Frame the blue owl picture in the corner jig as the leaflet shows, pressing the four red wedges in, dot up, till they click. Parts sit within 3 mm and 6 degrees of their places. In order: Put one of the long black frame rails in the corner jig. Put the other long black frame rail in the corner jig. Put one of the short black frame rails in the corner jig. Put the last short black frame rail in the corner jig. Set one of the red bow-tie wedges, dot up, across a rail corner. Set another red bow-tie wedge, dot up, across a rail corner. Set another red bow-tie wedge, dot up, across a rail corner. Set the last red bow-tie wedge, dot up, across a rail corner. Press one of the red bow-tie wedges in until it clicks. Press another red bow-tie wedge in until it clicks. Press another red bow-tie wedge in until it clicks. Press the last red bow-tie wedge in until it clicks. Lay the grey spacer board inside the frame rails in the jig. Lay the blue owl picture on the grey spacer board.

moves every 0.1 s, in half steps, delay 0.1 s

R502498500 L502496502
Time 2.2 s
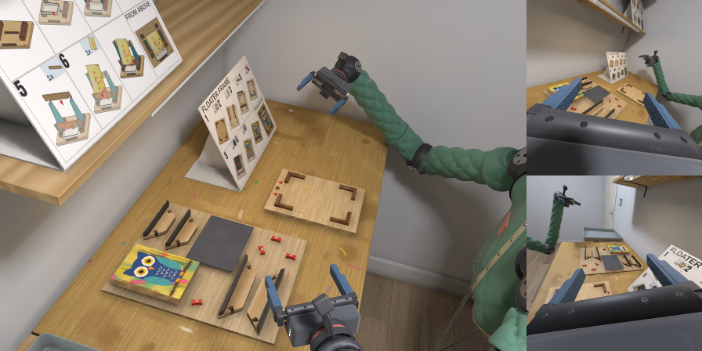C537 R559682584445513417420465548110e680762638 L537671400475507597597494525110e600781343

R502494500 L502494500
R502484502e495490497 L502484500e498488502
R504472501e495476497 L504472499e501476504
R504460501e497464497 L504460501e501464504
R504452499e493458497 L504452501e498456500
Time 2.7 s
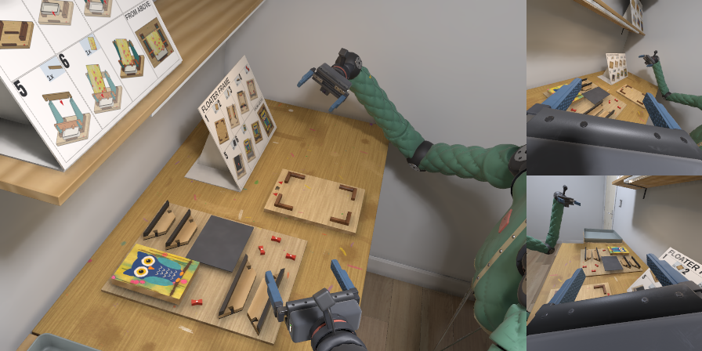C537 R559679584445513417420465548110e680759638 L537667400475507597597494525110e600778343

R502442500e490452500 L502442502e491446498
R502448500e491456498 L502448500e494452499
R502452502e493458497 L502450500e496454501
R502452502e493458497 L502452500e498456502
R504452501e493458497 L504452501e498456502
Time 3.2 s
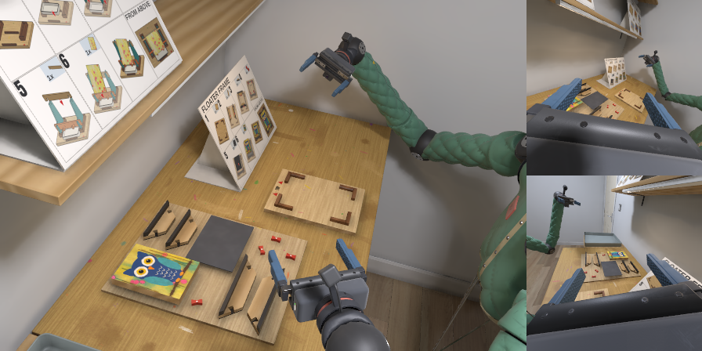C537 R559665584445513417420465548110e679747639 L537654400475507597597494525110e599766343

R504456501e493460497 L504454501e498458502
R502456502e495460497 L502456502e498458502
R502458500e495460497 L502458500e501460504
R502454500e493458497 L502454500e498458502
R504454501e493460497 L504454499e498458502
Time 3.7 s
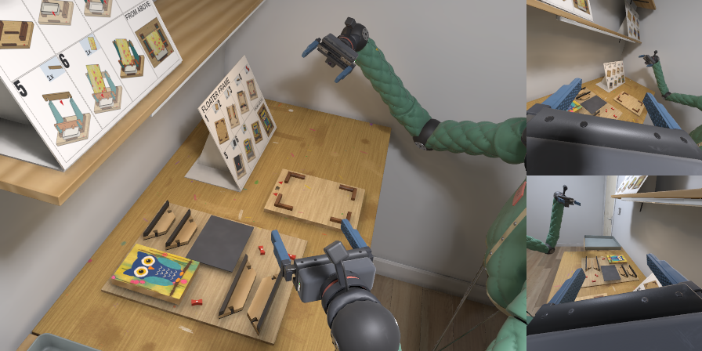C537 R559654584445513417420465548110e680735639 L537643400475507597597494525110e600755343

R504456501e493460495 L504454501e498458502
R502458500e493462495 L504456501e499460504
R502456500e493458497 L502454502e498458502
R502460502e495462497 L502460500e501462504
R504466501e499468494 L502468500e504468507
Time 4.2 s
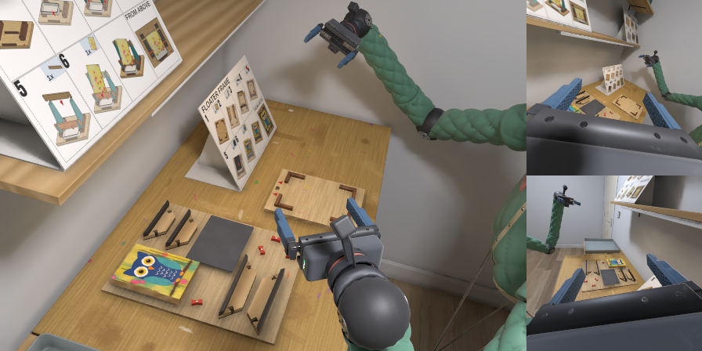C537 R559643584445513417420465548110e680724639 L537631400475507597597494525110e600743343

R504480501e497480495 L504480501e504480507
L504490501
hold
hold
R502494500
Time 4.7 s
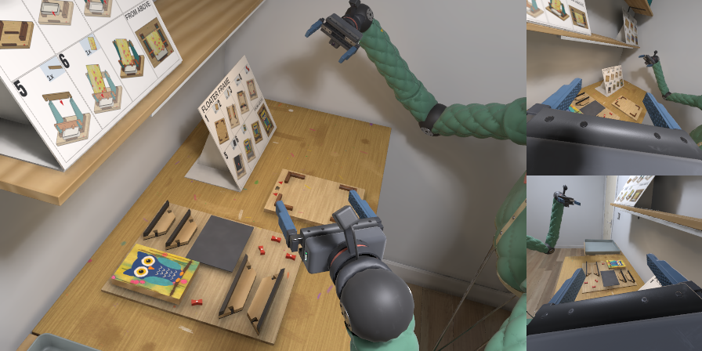C537 R559640584445513417420465548110e681720638 L537628400475507597597494525110e601739343

hold
B501502501
B504511503
B509525506
B514537509
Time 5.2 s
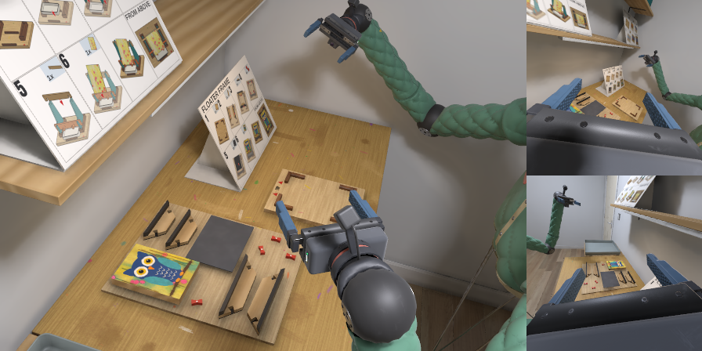C537 R557640582446512417419465548110e678719637 L536627398474507596596494526110e600739341

B517545511
B517547512
B516544512
B513535510
B508522506
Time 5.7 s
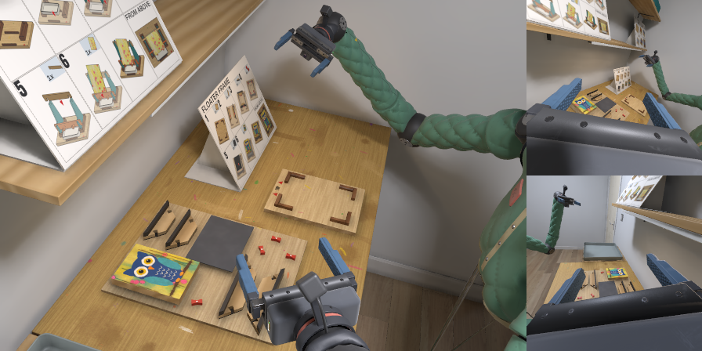C537 R536640554449513415417465544110e657719617 L522629370471507595595493530110e590739319

hold
hold
hold
hold
hold
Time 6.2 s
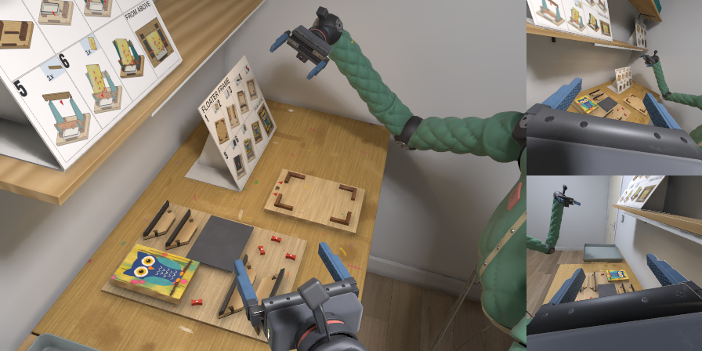C537 R534640552450512415417465544110e652719612 L522627368470507595595494531110e587739313

hold
hold
hold
hold
hold
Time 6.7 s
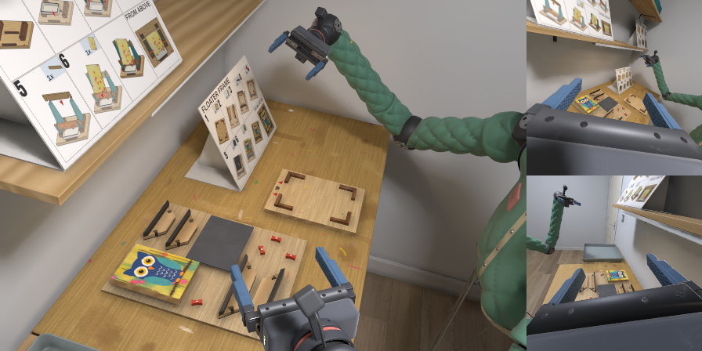C537 R534640551450513415417465544110e652719612 L521628367470507595595494530110e588739313

E499500
E486501
E460503
E434505
E423506
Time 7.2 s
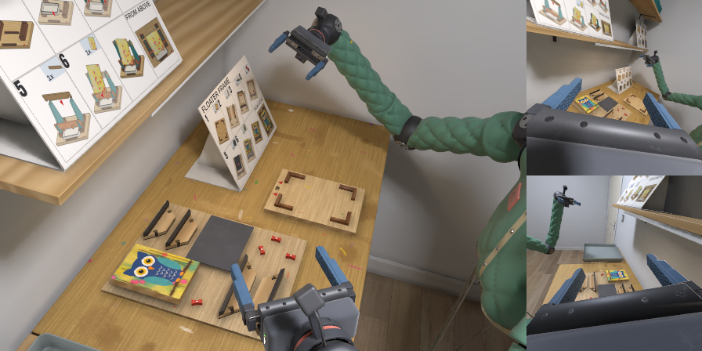C537 R534640551450513415417465544110e652719612 L521628367470507595595494530110e588739313

E435505
hold
hold
hold
hold
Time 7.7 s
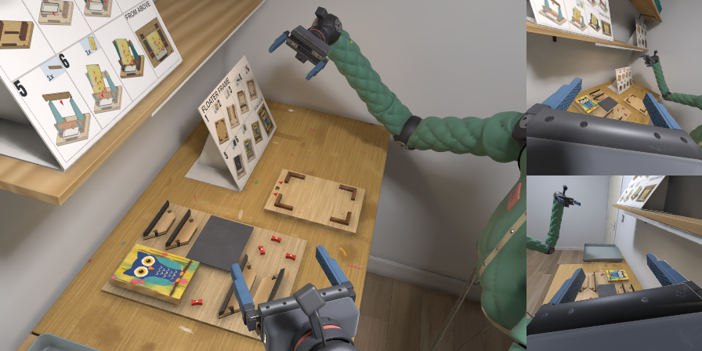C537 R534640551450513415417465544110e652719612 L521628367470507595595494530110e588739313

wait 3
R502498499
R499500494
R494504485501498497500
R486508471501496495500
R479512459502496492500
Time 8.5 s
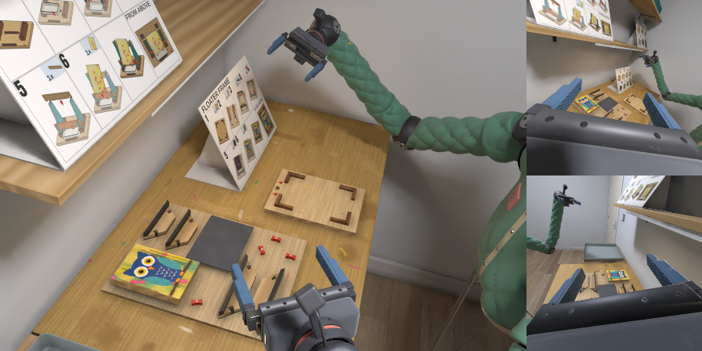C537 R532641549451514414416466543110e651719612 L521628367470507595595494531110e588739313

R474518446501496490500e463488491
R469524435503494489500e458484492
R465528423504492486500e449482488
R464534412507492484500e442482483
R461538405509494483500e439478482
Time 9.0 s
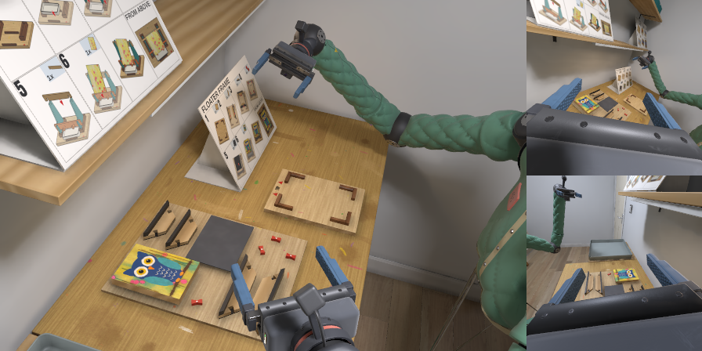C537 R524647532458521412411474537110e641716610 L521628367470507595595494531110e588739313

R464544396510494481500e435474479
R466550388511492480500e431468480
R470554383514492480500e430464478
R474560381517494481500e428460475
R477566384520494482500e428452475
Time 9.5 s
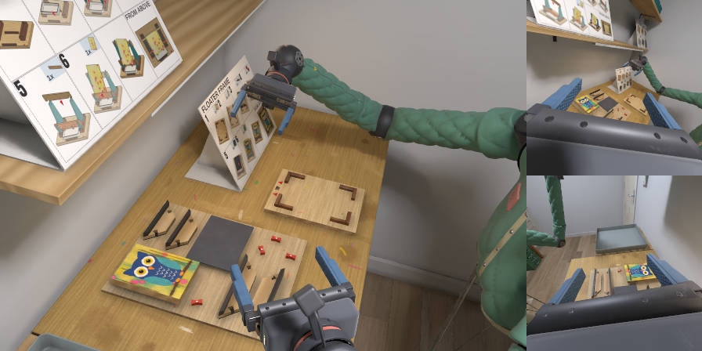C537 R514661503469537413405487528110e625708605 L521628367470507595595494530110e588739313

R484572387521494481500e430450474
R489576396522496483500e431448473
R495580404525498483500e435448471
R497586414526498485500e436444470
R500584424527500487500e438440469
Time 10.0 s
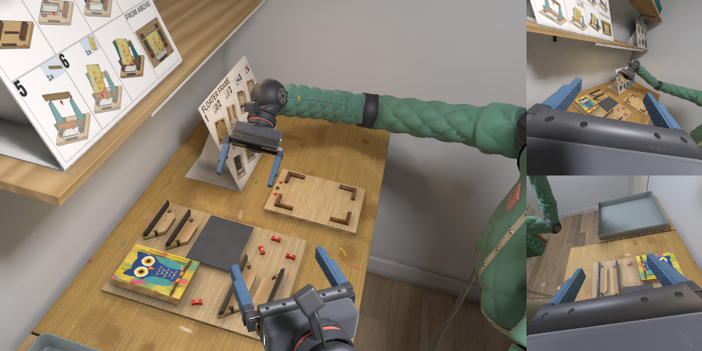C537 R510682474480558421403498523110e608695600 L521628367470507595595494530110e587739313

R503586436529500486500e443442468
R505584449528502489500e447442468
R503580466527502491500e454442471
R505578476527502494500e459448473
R505568488525504495500e465452474
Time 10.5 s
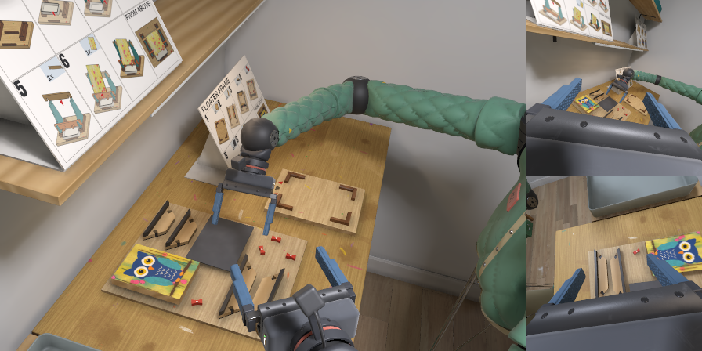C537 R509705460487578438403503524110e595679593 L521628367470507595595494530110e587739313

R506562494523504496500e467452475
R503554501521504497500e469456474
R501546506519504496500e475468477
R502538508515502498500e478474478
R503528510512502500500e483480482
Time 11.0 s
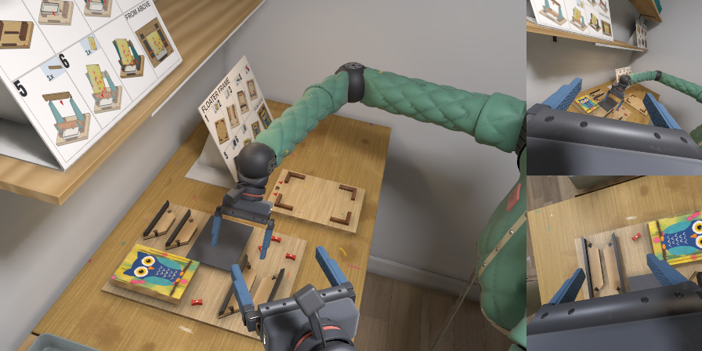C537 R510721459488588454404501527110e588666589 L521628367470507595595494530110e587739313

R503520510509502499500e488488486
R503508505
hold
hold
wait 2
R505494501
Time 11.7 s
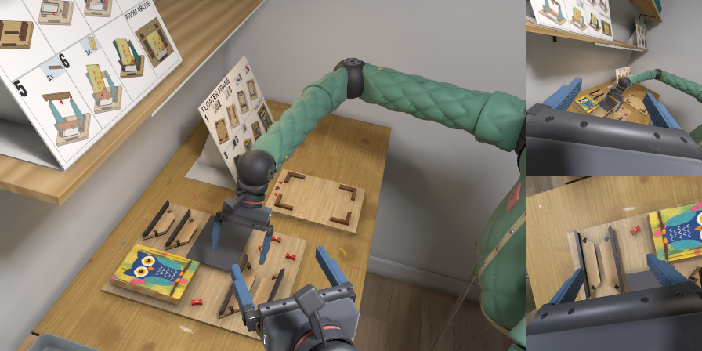C537 R510725460488590459404500528110e587662587 L521628367470507595595494530110e588739313

hold
hold
hold
R501512502502500499460
R501528502502500499460
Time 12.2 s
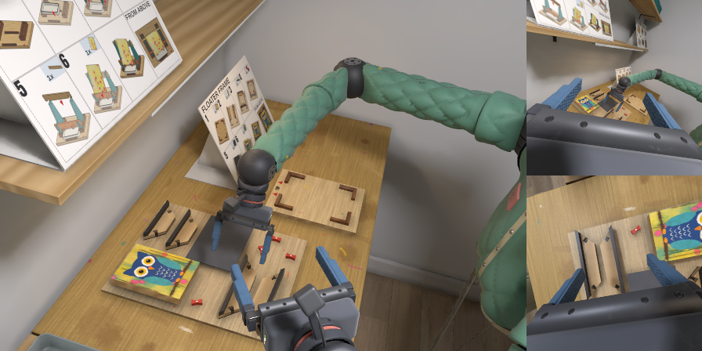C537 R510725460488590459404500528110e587662587 L521628367470507595595494530110e588739313

R503542501503500501460
R503546501501500502460
R503542501500500500470
R501528502
R501514502
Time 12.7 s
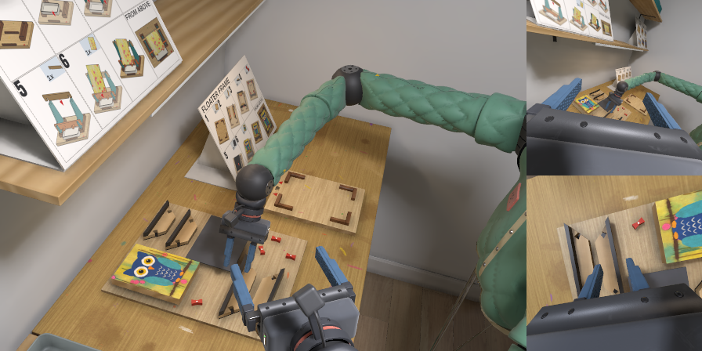C537 R510736460489591460404500528042e586668586 L521628367470507595595494530110e588739313

hold
hold
hold
R503512498501502502486
R502530496
R502536496
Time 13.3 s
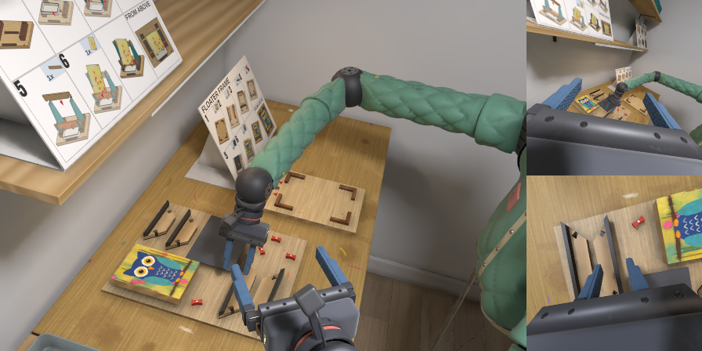C537 R510738460488591461404500529042e586669585 L521628367470507595595494530110e588739313

R503530498
R503524498e492514486
R503520501
R501510502
hold
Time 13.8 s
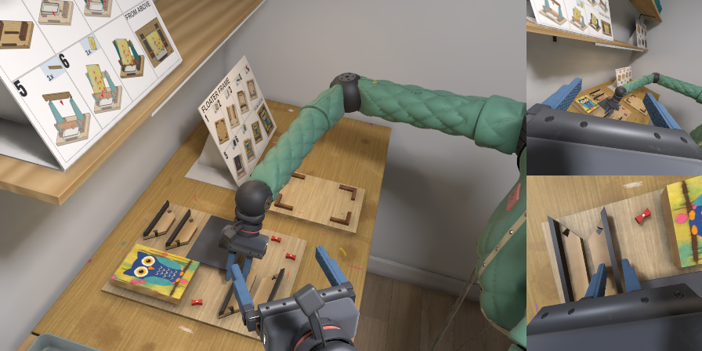C537 R510747459488591461404500529028e586673584 L521628367470507595595494530110e587739313

R503498501
R503498501500500500472
hold
hold
hold
hold
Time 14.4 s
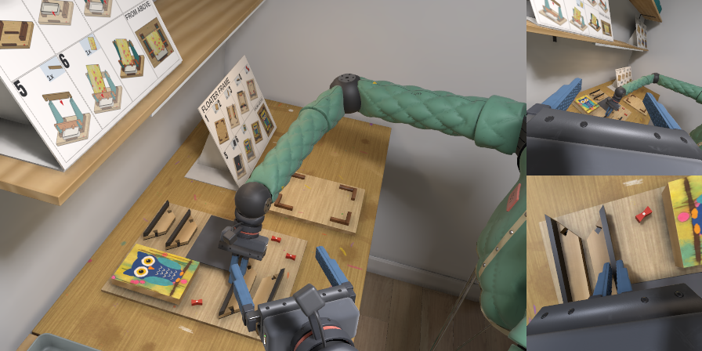C537 R510748459488591461404500529008e586673584 L521628367470507595595494530110e587739313

hold
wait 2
R503474501
R505450504
R515432522500508500500
R529432543500518500500
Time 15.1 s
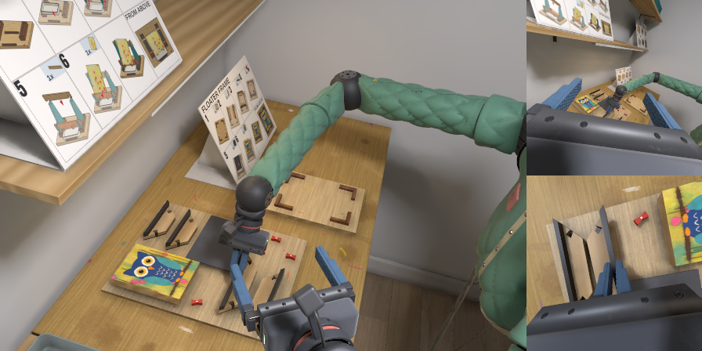C537 R510742460487591461404499529008e586671585 L521628367470507595595494530110e587739313

R544446569500524500500
R552466587500526500500e561480571
R556482594500534500500e569486571
R555488593500542500500e571488568
R556492594500544500500
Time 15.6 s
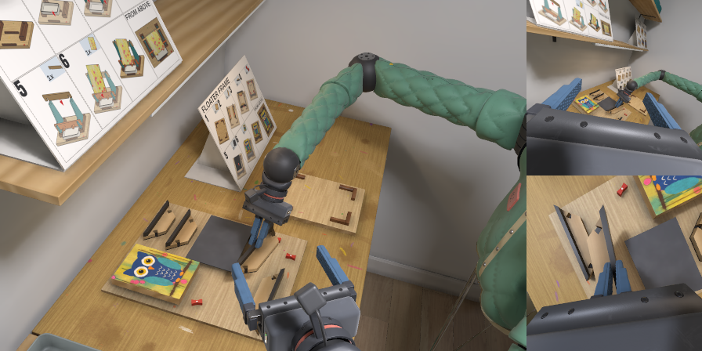C537 R522732480477591466416499553008e600663602 L521628367470507595595494531110e587739313

R555492593500542500500
R557494596500540500500
R556494597500540500500e585498555
R557496599499540498500e587496552
R554498598499538498500e586494545
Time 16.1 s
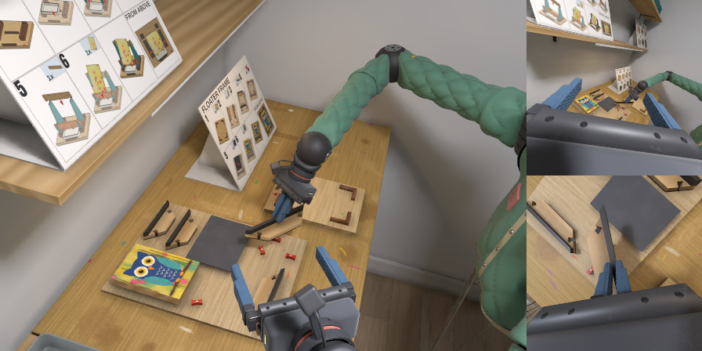C537 R536730505466591476442499581008e624662619 L521628367470507595595494530110e587739313

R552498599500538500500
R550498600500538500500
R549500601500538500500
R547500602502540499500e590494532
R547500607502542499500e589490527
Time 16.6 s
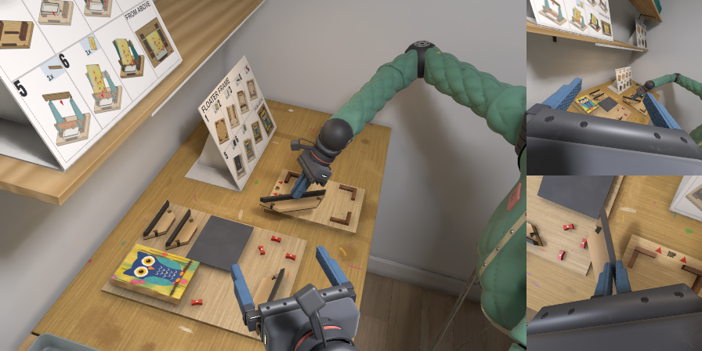C537 R549731531460591489473500596008e650662631 L521628367470507595595494530110e587739313

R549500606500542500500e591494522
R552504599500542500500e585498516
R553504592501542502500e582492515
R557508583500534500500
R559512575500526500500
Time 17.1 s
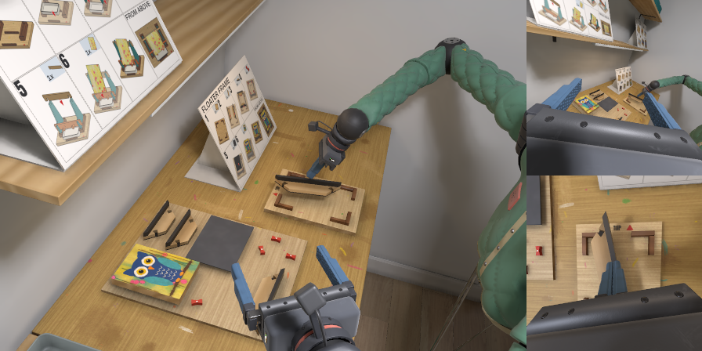C537 R562732558458591505512500599000e675659637 L521628367470507595595494530110e588739313

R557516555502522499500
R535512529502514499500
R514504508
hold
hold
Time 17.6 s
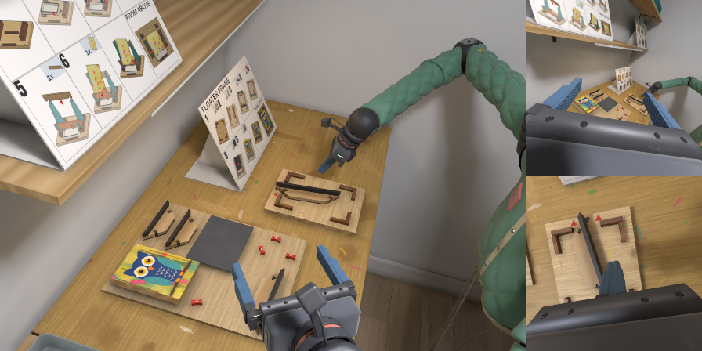C537 R572735567460591510524499597000e690659638 L521628367470507595595494531110e588739313

hold
R493498488500496500521
R482498476499492498540
R473498469498490497540
R470498469498490497526
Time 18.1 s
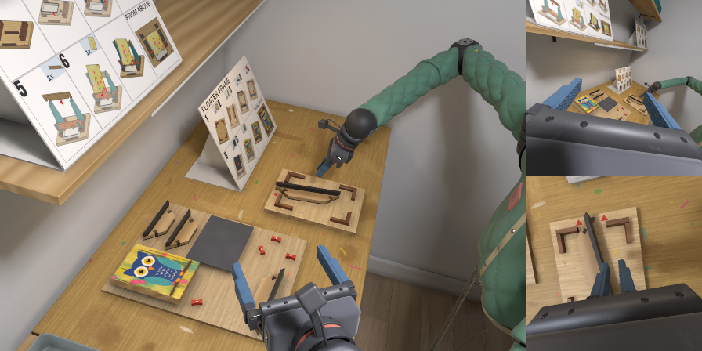C537 R569735564460591509520500598027e687659638 L521628367470507595595494531110e588739313

R474500471498490497500 L502498499
R482498476501492497500
R490498487
R500498496500498500500
hold
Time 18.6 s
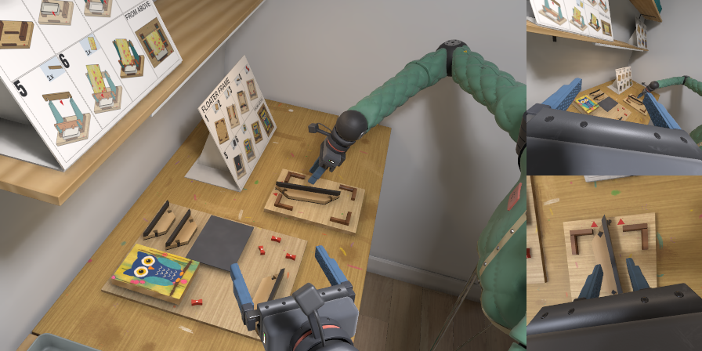C537 R563735559462592506514499599042e677661637 L521628367470507595595494530110e587739313

hold
hold
hold
R500498500
hold
hold
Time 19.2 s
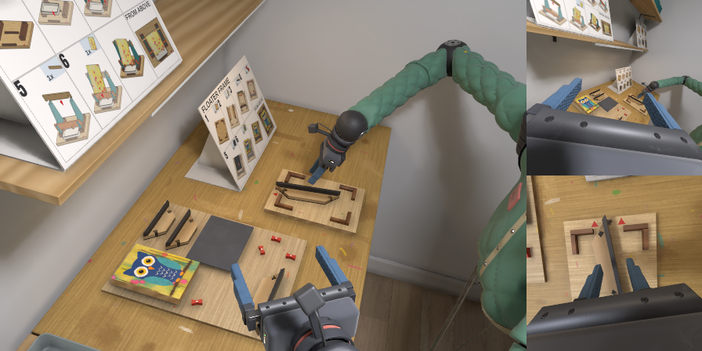C537 R563735558462592505514500599042e677661637 L521628367470507595595494530110e588739313

R503498501
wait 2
R501516497500500500486
R498532497
R497538495
R498532497e480506498
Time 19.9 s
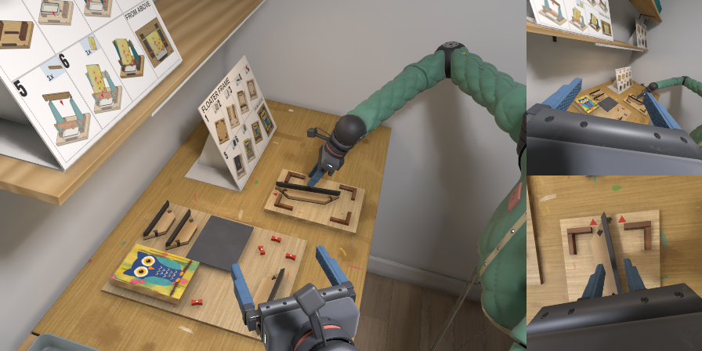C537 R563740558462593505514500599028e676662637 L521628367470507595595494530110e588739313

R502526499e485506497
R503520501
R502512499
R502502499
hold
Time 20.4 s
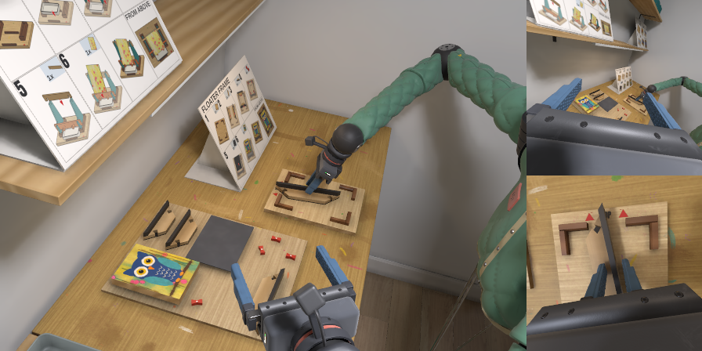C537 R562746558462592505514500599028e674664637 L521628367470507595595494530110e587739313

R502498499500500500472
hold
hold
hold
hold
hold
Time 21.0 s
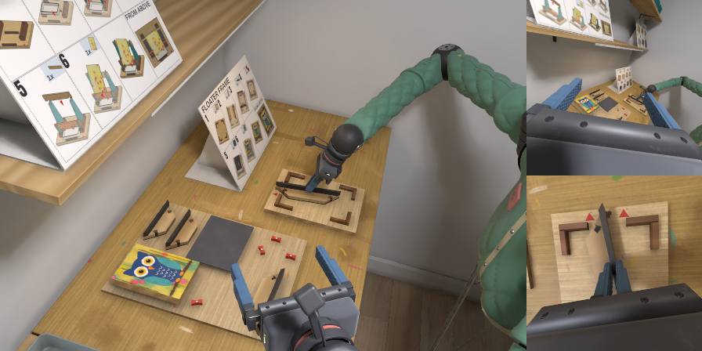C537 R562746557462593506514500599008e674664637 L521628367470507595595494530110e587739313

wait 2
R503476501
R507460505
R521464520500506500500
R537484536500512500500
R545496543498516501500
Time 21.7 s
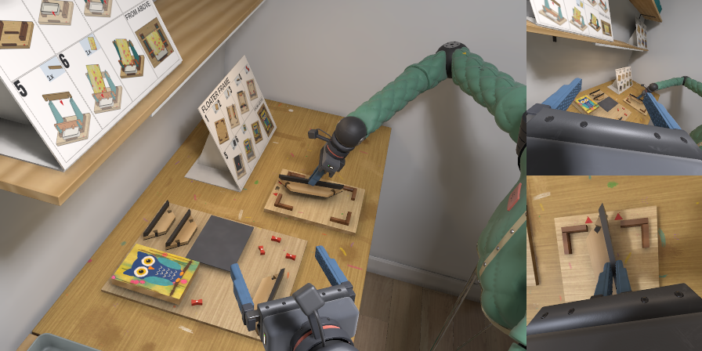C537 R565740560463593507517500599008e677662637 L521628367470507595595494530110e587739313

R546502545500516500500
R543502542500514500500
R533502534500512500500
R520500519
hold
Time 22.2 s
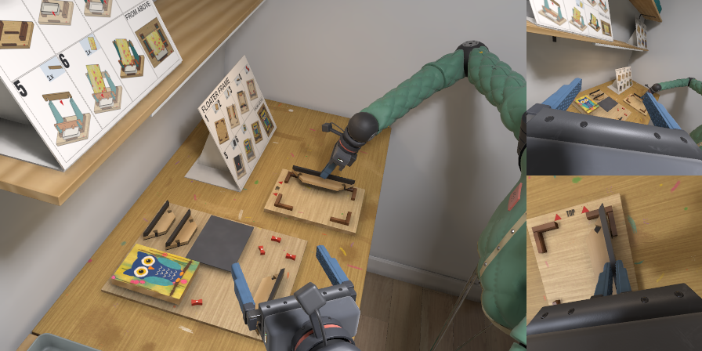C537 R575741571463592511529500596008e693660638 L521628367470507595595494531110e587739313

hold
hold
R499500494
R497504490e477502500
R498506492e477498500
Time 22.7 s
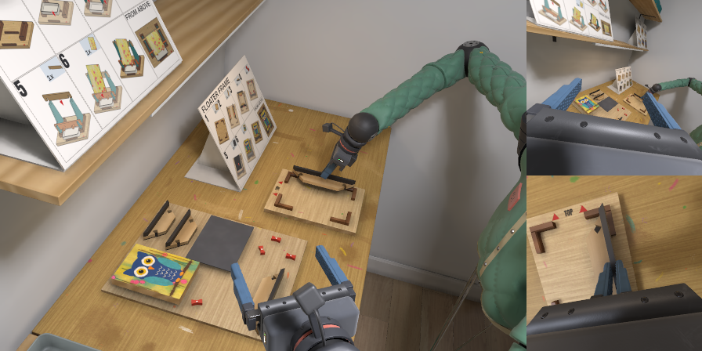C537 R575742570464593511529500596008e693660638 L521628367470507595595494530110e587739313

R500508496e480504498
R503510501e487504498
R504512502e490504499
R502510503e490504499
R502510503500500500516e493508500
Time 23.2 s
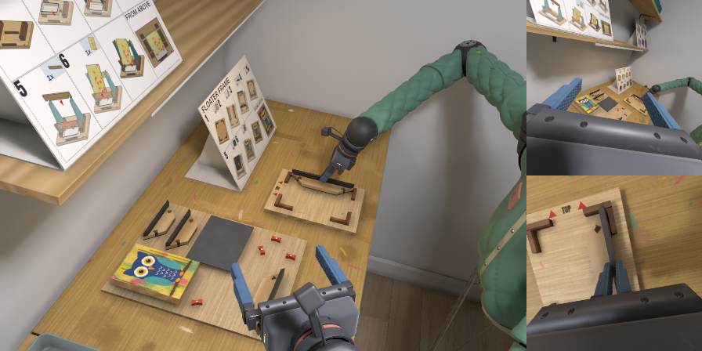C537 R575745570464593511529500596008e691660638 L521628367470507595595494530110e588739313

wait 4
R502498499
hold
hold
hold
R502476499
